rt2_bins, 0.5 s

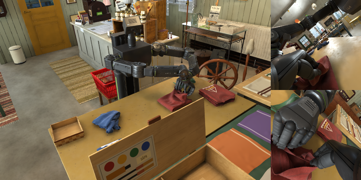R 541 154 71, 0 -27 -96, 17 95 -27, 0, tips 14 31 105, 18 43 106, 5 42 105, -10 38 102, -23 40 92. L 438 151 72, 0 -49 -87, -13 87 -48, 0, tips 13 -31 104, 18 -44 106, 3 -43 107, -11 -38 102, -23 -40 92. Base. Camera 1461 -759 888, -76 40 -52, 51 86 -8

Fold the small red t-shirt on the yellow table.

0 129 132 111 128 128 128 255 128 128 128 128 128 128 128 128 128 128 128 128 128 128 128 128 133 111 128 128 128 255 128 128 128 128 128 128 128 128 128 128 128 128 128 128 128 128 128 128
